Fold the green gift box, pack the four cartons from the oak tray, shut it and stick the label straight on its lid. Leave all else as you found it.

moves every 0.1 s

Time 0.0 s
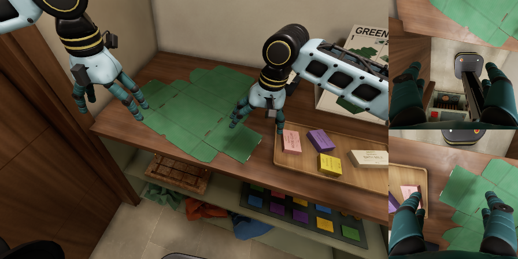C550 R545598337500600500401500517112t519434631i519566631m481566631r481434631e598551282 L455571325500600500599500483111t519566631i519434631m481434631r481566631e392529284 E510550

R500499499 L500499499
R500497499 L500497499
R501491499e499492500 L500491499e501491501
R501482499e500483500 L501482498e501482501
R501473498e500475500 L501473498e501474501
R500467498e499471501 L501467498e502471501
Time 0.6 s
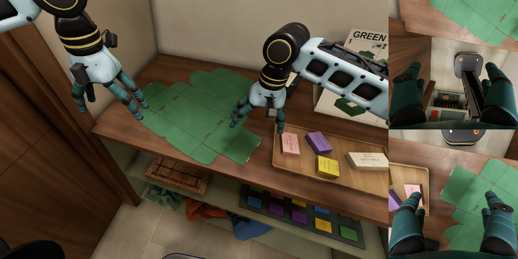C550 R545597337500600500401500517112t519434631i519566631m481566631r481434631e598551282 L455571325500600500599500483111t519566631i519434631m481434631r481566631e392529284 E510550

R500469498e499472501 L500468499e502472501
R500472499e499474501 L500472499e501474501
R500475499e499475501 L500475499e501475501
R501475499e499476501 L501476499e501475501
R501476499e499477501 L501476499e501476501
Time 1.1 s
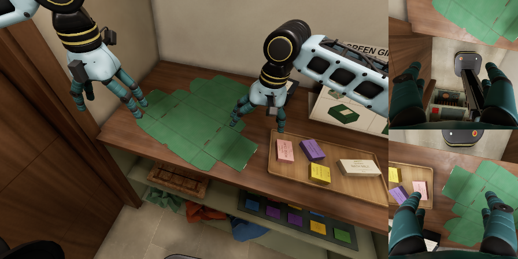C550 R545596337500600500401500517112t519434631i519566631m481566631r481434631e598550282 L455569325500600500599500483111t519566631i519434631m481434631r481566631e392529284 E510550

R501477499e499478500 L501477499e501477501
R500483499e499480500 L500482499e500479501
R500490499e500487500 Le499486501
L500496498
hold
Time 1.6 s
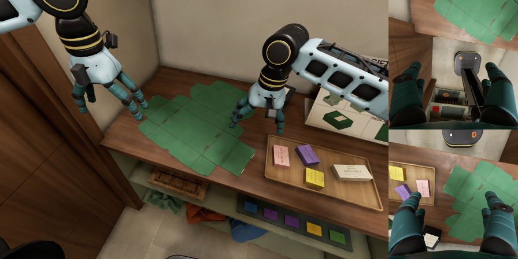C550 R545598337500600500401500517112t519434631i519566631m481566631r481434631e598552282 L455571326500600500599500483111t519566631i519434631m481434631r481566631e392530284 E510550

hold
hold
L501499500501501500500
L502499502501504500500
L505500507503509500500
L508501512505516501500e507502510
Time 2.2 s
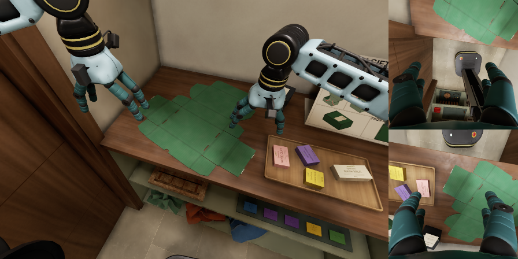C550 R545598337500600500401500517112t519434631i519566631m481566631r481434631e598552282 L455571327500600501598500479111t519566631i519434631m481434631r481566631e392529284 E510550

L512502518507523501500e509504513
L516502524509531502500e512507517
L520503529511538502500e514509519
L524504533513544503500e516512521
L529505537515549504500e518515523
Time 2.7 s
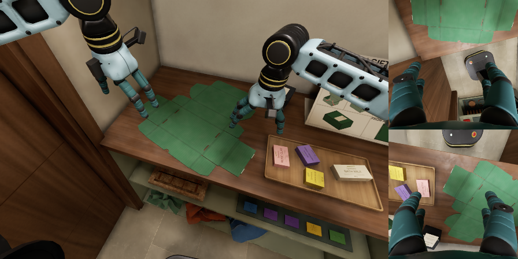C550 R545598337500600500401500517112t519434631i519566631m481566631r481434631e598551282 L462573337501599513578508438111t519566631i519434631m481434631r481566631e397532291 E510550

L533506539516554505500e520521525
L537507540518558507500e522527526
L540508541519560508500e523532525
L542510541521561510500e524536523
L541511541522560511500e524540520
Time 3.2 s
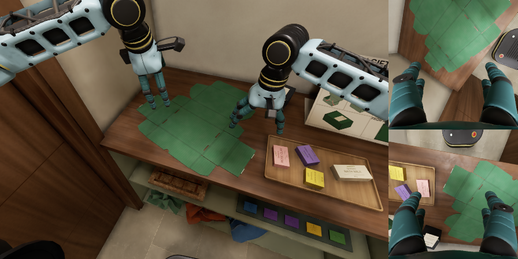C550 R545598337500600500401500517112t519434631i519566631m481566631r481434631e598552282 L477576355510594533506532406111t519566631i519434631m481434631r481566631e407543302 E510550

Re499500502 L538514540523559512500e525545517
L534517538524556513500e525549513
L528522537524553515500e524552508
L521526535524548516500e523554503
L513531533523544518500e523555498
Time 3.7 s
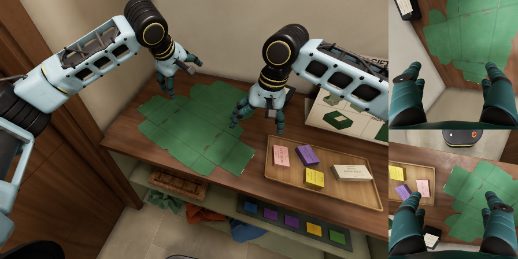C550 R545598337500600500401500517112t519434631i519566631m481566631r481434631e598552282 L492583372526585547432550447111t519566631i519434631m481434631r481566631e417562307 E510550

L505536530522539519500e521554493
L498541527520535519500e519551489
L491545523517530520500e517547486
L486547518514526520500e516543484
L484547514512522519500e514539483
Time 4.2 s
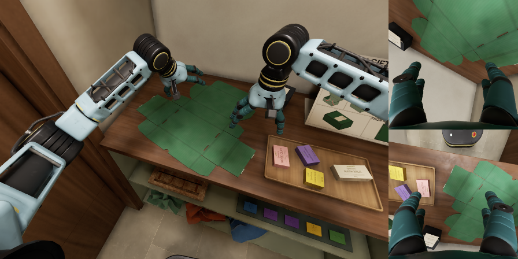C550 R545598337500600500401500517112t519434631i519566631m481566631r481434631e598552282 L491600384529579554406534501111t519566631i519434631m481434631r481566631e425583303 E510550

L483545509510519517500e513534483
L483540506507515516500e511528484
L485534502505512513500e509521487
L488526500504508510500e507515490
L492517499502505507500e505509493
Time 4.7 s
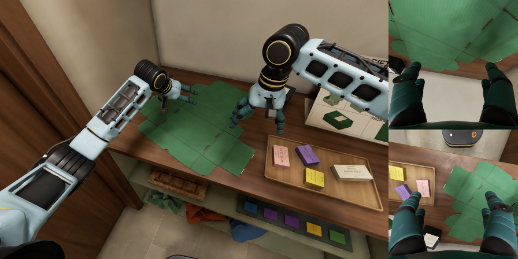C550 R545598337500600500401500517112t519434631i519566631m481566631r481434631e598552282 L484617387525580555404512526111t519566631i519434631m481434631r481566631e428594296 E510550

hold
hold
L499500499
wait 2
L500499499
hold
L500498498
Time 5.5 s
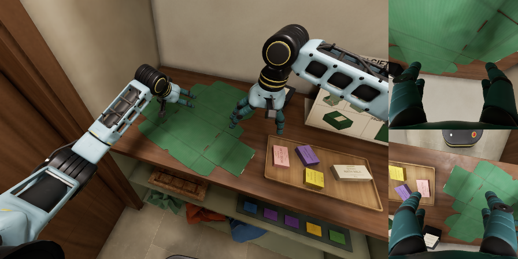C550 R545598337500600500401500517112t519434631i519566631m481566631r481434631e598552282 L483619387523580555404509527111t519566631i519434631m481434631r481566631e429596295 E510550

hold
hold
hold
R494511500505502500500
R487525502511504500500
R478546504520507500500
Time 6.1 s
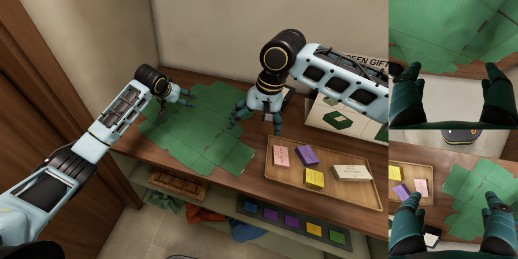C550 R543601338500600504402499519112t519434631i519566631m481566631r481434631e598553282 L483619387523580555404509527111t519566631i519434631m481434631r481566631e429596295 E510550

R473557505525509501500
R474551503523508502500
R480536501517506502500
R488519500510503502500
hold
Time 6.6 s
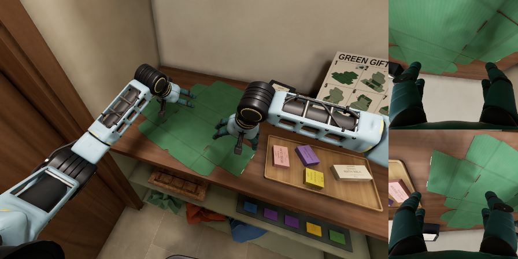C550 R534619340501595531404492528112t519434631i519566631m481566631r481434631e598562281 L483619387523580555404509527111t519566631i519434631m481434631r481566631e429596295 E510550

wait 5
R500499498
hold
hold
hold
B501501500
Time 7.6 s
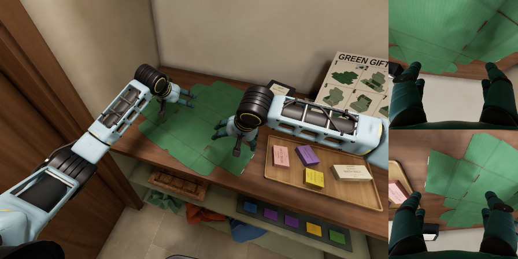C550 R534620340501595533404491528112t519434631i519566631m481566631r481434631e598563281 L483619387523580555404509527111t519566631i519434631m481434631r481566631e429596295 E510550

B507506498
R500500499 B519514494
B532524490
L498503504 B540530488
B541531488
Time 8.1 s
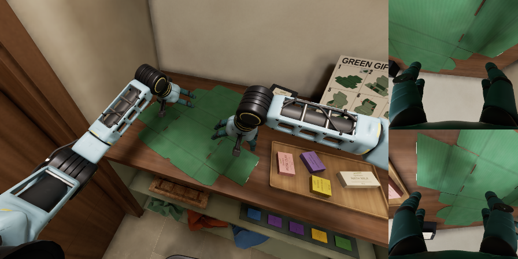C550 R534620341500594533404491528112t519434631i519566631m481566631r481434631e597563282 L483619388523580555404509527111t519566631i519434631m481434631r481566631e429596297 E510550

B536526490
B525519493
hold
hold
hold
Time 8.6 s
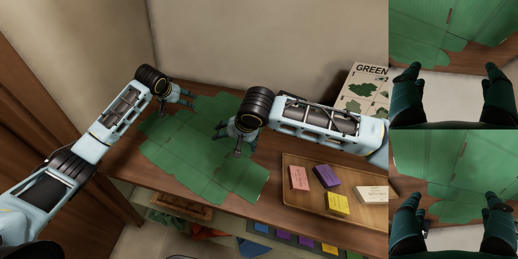C551 R534620339501595533404491528112t519434631i519566631m481566631r481434631e599562279 L484619386523580555404509527111t519566631i519434631m481434631r481566631e429596294 E510550

hold
hold
hold
hold
hold
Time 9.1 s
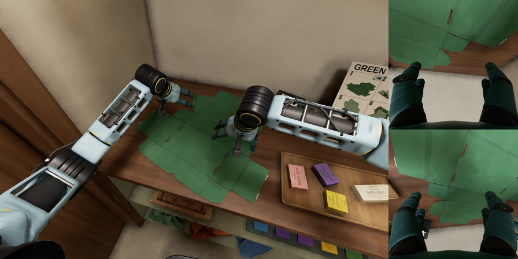C550 R534620340501595532404491528112t519434631i519566631m481566631r481434631e598563280 L483619387523580555404509527111t519566631i519434631m481434631r481566631e429596295 E510550

hold
hold
hold
hold
hold
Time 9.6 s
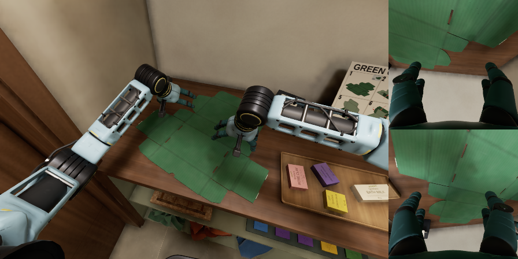C550 R534620340501595533404491528112t519434631i519566631m481566631r481434631e598563281 L483619387523580555404509527111t519566631i519434631m481434631r481566631e429596295 E510550

R505509504502500499500 L505508505502500499500
R511521512504501499500 L510520512504500499500
R519538521507501498500 L516537523508500498500
R523548526509501497500 L520548528510500497500
R521544523508501497500 L517544525510500498500
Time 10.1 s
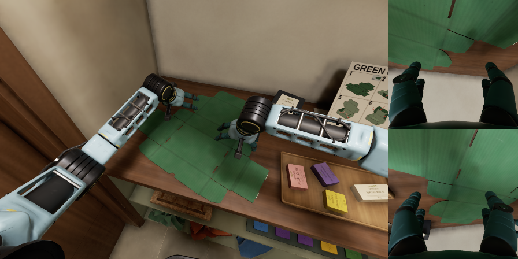C550 R539630346503592538404491528112t519434631i519566631m481566631r481434631e598567280 L488629394525576560404509528111t519566631i519434631m481434631r481566631e434597296 E510550

R516532516507501498500 L512532517507500498500
R508517507 L506516507505499499500
L502506502
hold
hold
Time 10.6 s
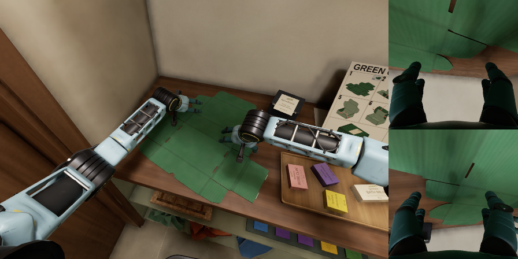C550 R543639351505590544405491528112t519434631i519566631m481566631r481434631e597571279 L491638399525571565404509528111t519566631i519434631m481434631r481566631e439598296 E510550

R500499500
hold
hold
R500499499
hold
R500499499
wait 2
R500505499 L501505499
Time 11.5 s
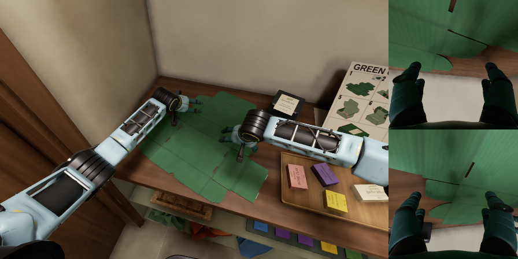C550 R543639351505590544405491528112t519434631i519566631m481566631r481434631e597571279 L491638399525571566404509528111t519566631i519434631m481434631r481566631e439598296 E510550

R500512498 L501512498500501500500
R500518497 L501517498
R500518497 L501518497
R495513494498500500500 L499513493498500500500
R491506491497500501500 L496506486496500501500
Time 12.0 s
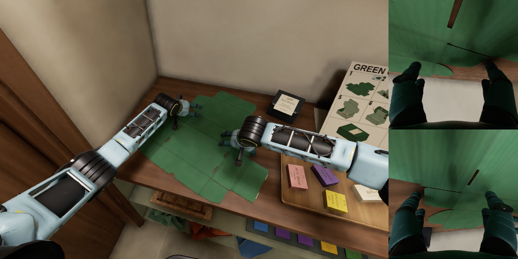C550 R543645350505590543405491528112t519434631i519566631m481566631r481434631e596574279 L491644398526571565405509529111t518566631i519434631m481434631r481566631e440598295 E510550

R490502487496500501500 L492501479494501502500
R493500486496500501500e500497501 L489501473492501502500
R497500482495499501500 L486501465489501503500
R498500479494499502500 L483501456486501504500
R499500477494499502500 L481502449484501505500
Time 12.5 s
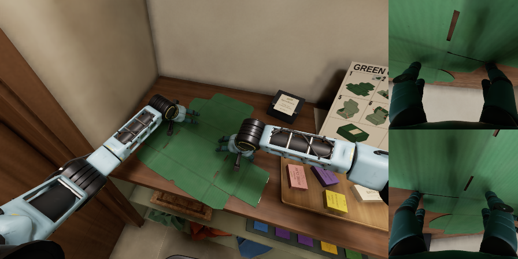C550 R540646344503593537404492528112t518434631i519566631m481566631r481434631e597573279 L487645387523580556405508529111t518566631i519434631m481434631r481566631e433602291 E510550

R498500476493500502500 L481502446483501505500t502499500
R497500475493500502500 L481502445482501504500
R496501475493500502500 L481502444482502504500
R496501475493499502500 L481502443481502505500
R495501476493499502500 L482503444482502505500t501499501
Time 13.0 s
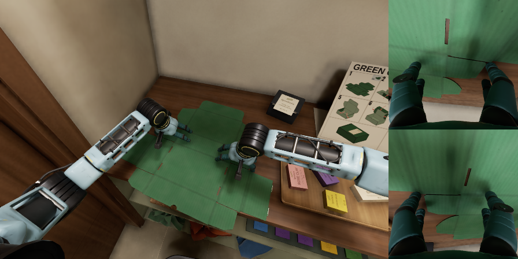C550 R539646334500596528405491529112t518434631i519566631m481566631r481434631e600573276 L479645364518592535405508529111t519566631i519434631m481434631r481566631e422604284 E510550

R496501479494499502500 L485502450483501504500
R496500482 L488502458486501503500
R497500486498500501500 L490501467
R497500489 L493501475494500501500
L495501484
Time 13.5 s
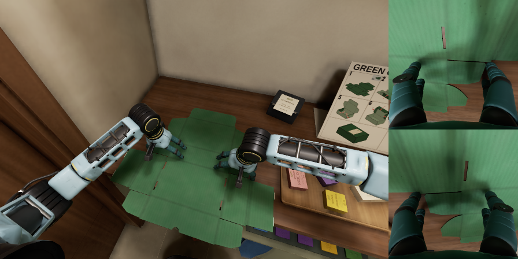C550 R537646327498597523405491528112t518434631i519566631m481566631r481434631e601574275 L474646347514597519405508529111t519566631i519434631m481434631r481566631e415604279 E510550

R499498497 L498499492498500500500t500499500
R501489502 L501489501
R502479506 L502480506e507498509
R502480505 L502480506
hold
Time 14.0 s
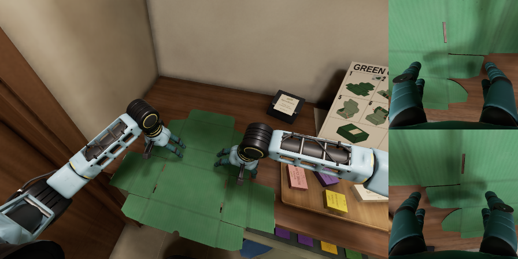C550 R537641327498597523405491529112t518434631i519566631m481566631r481434631e602572275 L474642346514597517405509529111t519565631i519434631m481434631r481566631e416604280 E510550

R501496500 Lt499501500
hold
L500499499
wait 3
R500500499
hold
hold
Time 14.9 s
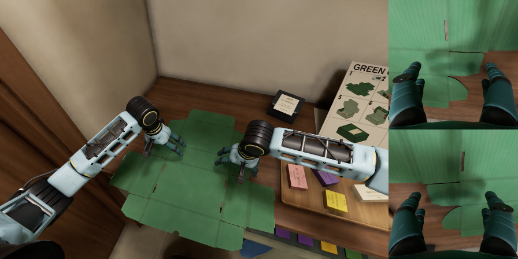C550 R538641328498597523405491529112t519434631i519566631m481566631r481434631e602572275 L474641347514597517405509529111t518566631i519434631m481434631r481566631e416604281 E510550

R494499511496500499500 L499498494500494498500t500488500i500512500m500512500r500488500
R487497526492500499500 L499497487499487496500
R476494547487499498500 L498495478497476492500t500489500i500511500m500511500r500489500
R469492559484499498500 L497494471496469490500t500490499i500510499m500510499r500490499
R470492552486499499500 L496493467496464488500t500489500i500511500m500511500r500489500
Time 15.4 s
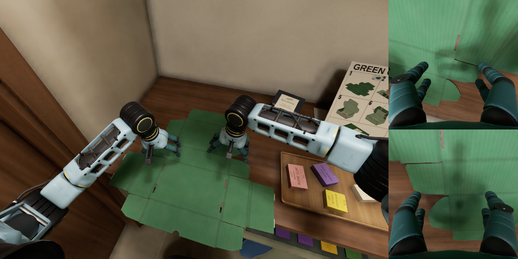C550 R530639343500600507404498529112t519434631i519566631m481566631r481434631e587571285 L473639339518596519402518501085t518550631i519449631m481449631r481551631e414606275 E510550

R477493536490500500500 L496493465496463488500t500489500i500511500m500511500r500489500
R488495517 L497492464496462487500t500488500i500512500m500512500r500488500
R496497506499500500500 L499492463495462487500t500489500i500511500m500511500r500489500e503515459
R501499501 L499492464495462487500t500489500i500511500m500511500r500489500e506514457
L498493466495464488500t500488500i500512500m500512500r500488500e508513457
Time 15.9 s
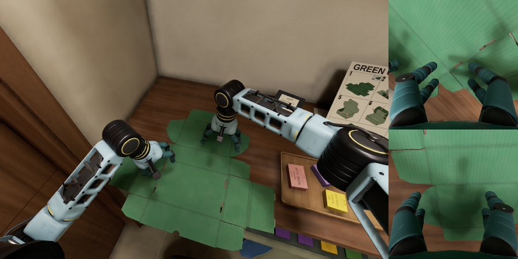C550 R526638350500600500404500529112t519434631i519566631m481566631r481434631e572570290 L472636325524594525422534448052t518533631i519464631m481464631r481536631e413612258 E510550

L498494473496471491500t500488500i500512500m500512500r500488500
L499496481497480494500t500494500i500511500m500511500r500489500
L500498490t500496500i500506500m500506500r500494500
L500499495t500497499i500503499m500503499r500497499
L500499498500499500500t500492498i500510497m500510497r500490497
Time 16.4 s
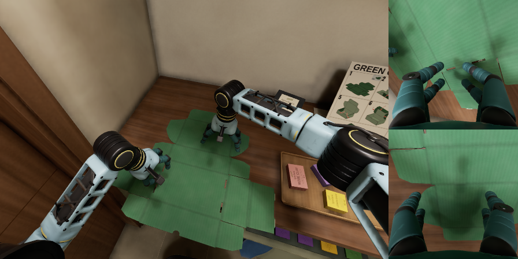C550 R526638350500600500404500529112t519434631i519566631m481566631r481434631e572570290 L472634319525593528438537431031t518523631i519476631m481476631r481524631e415615248 E510550

Lt500499500i500501500m500501500r500498500
hold
Li500497501m500497501r500503501
B496500500
L501500499 B485502499
B470504499
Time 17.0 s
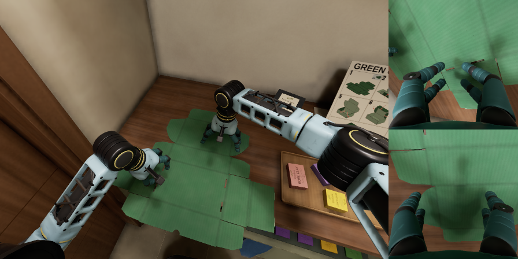C551 R526639349500600500404500529112t519434631i519566631m481566631r481434631e572570288 L471634318525593528438537430029t518523631i519477631m481477631r481523631e415615246 E510550

B456506498
B446506498
B443507497
B446507497
B455506498
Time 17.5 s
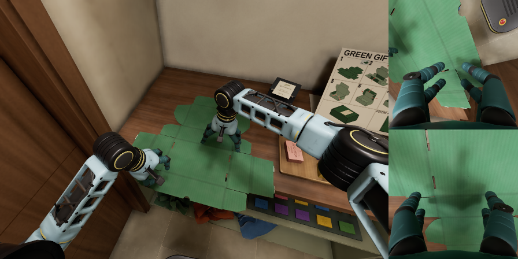C550 R526638351500600501404500529112t519434631i519566631m481566631r481434631e572570292 L472634319525593528438538431029t518523631i519477631m481477631r481523631e416615249 E510550

B468504499
B484502500
hold
hold
hold
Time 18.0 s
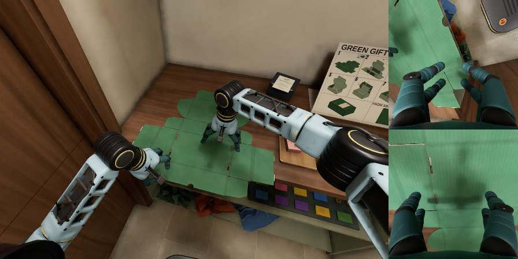C550 R526638350500600500404500529112t519434631i519566631m481566631r481434631e572570290 L472634319525593528438537431029t518523631i519477631m481477631r481523631e416615248 E510550

hold
hold
hold
hold
hold
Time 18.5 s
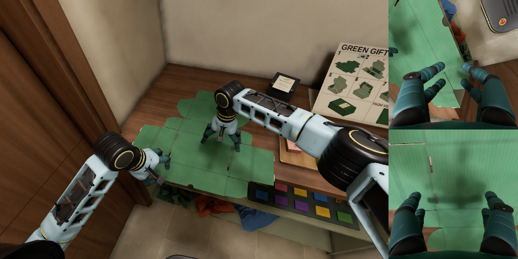C550 R526638350500600500404500529112t519434631i519566631m481566631r481434631e572570290 L472634319525593528438537431029t518523631i519477631m481477631r481523631e416615248 E510550

R498518501500499500500 L502503497503499498500
R496533502500498500500 L504506493506498495500
R496535501 L507511488510496492500
R498525500 L509514486514495489500
R500516499 L510517484516495488500
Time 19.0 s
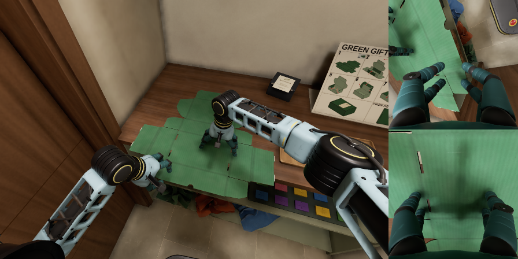C550 R525648351500600499404500527112t519434631i519566631m481566631r481434631e567575289 L474637316531587538444548433029t518523631i519477631m481477631r481523631e414614237 E510550

R501512499 L511519484517495487500
R501512499 L510525487515495488500
L510531494513495490500
L511527512509497493500
Rt500502501 L512516528504498497500
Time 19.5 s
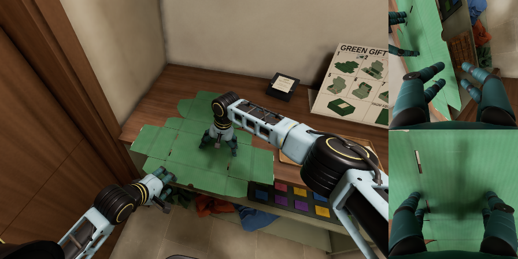C550 R525649353500600501404500527112t518433631i519566631m481566631r481433631e566575291 L478647314540573556457568441029t518523631i519477631m481477631r481523631e414609220 E510550

L512492533496496502500
Rr500501501 L510472529489493507500
Rr500502501 L509462526484491510500
Ri500499501 L509463527482491511500
R501512499499499500500t500503501 L510471532481492511500r500493499
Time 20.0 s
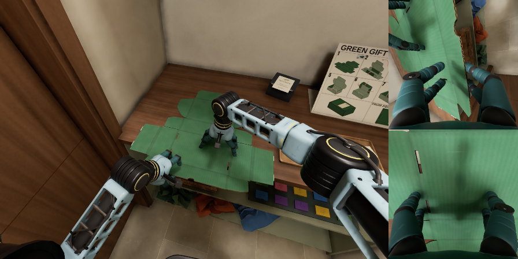C550 R525648353500600501404500527112t519433631i519566631m481566631r481433631e566575291 L481641325531580551459559431031t518524631i519477631m481477631r481529632e427618239 E510550

L511479535480493511500r500491499
L512486540481494511500r500490499
Rm500499501r500502501 L513493543482496510500r500489498
Ri500498501 L514503545484498508500t501498499r500488498
L513512543486499507500r500487498
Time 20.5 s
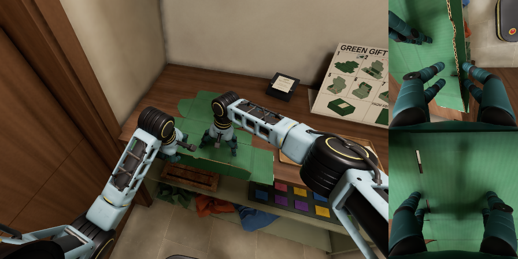C550 R525649353500600500404500527112t519434631i519567631m481567631r481433631e565575291 L486635341512596526459529414030t518523631i519477631m481477631r481527632e443617269 E510550

L510515534490500505500t500500499
L507513523494500503500t500501500r500488498
Ri500497501r500503501
Rt500503502 Lr500487497
L501504505r500485496
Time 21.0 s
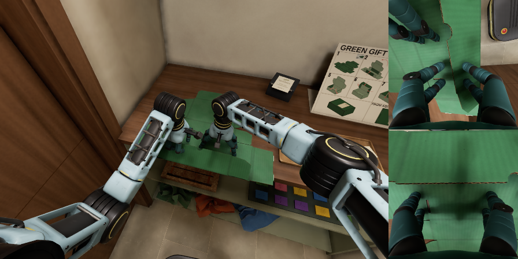C550 R525649353500600501404500527112t519433631i519567631m481567631r481434631e565575291 L488638350507598516458518411030t519523631i519477631m481477631r481528632e449612280 E510550

Rm500498500 L500502503r500484496
L498490496504501497500r500482496
Ri500497501 L496476488508501496500
Rt500504501 L495464483509501495500r500483496
Rm500498501 L493461485508501496500r500490497
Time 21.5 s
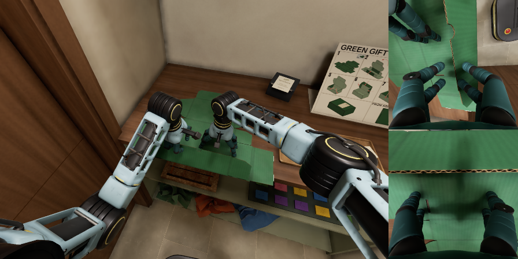C550 R525648352500600500404500527112t519433631i519567631m481566631r481433631e565575291 L487632346510597523459525412030t519523631i519477631m481477631r481515629e446614276 E510550

L484476506506506496500r500495498
Ri500496501 L473494531505513497500r500506501
L465509549504517497500r500511503
Rt499504501 L462514556503519497500r500512503
Ri500496502 L465515559504519497500
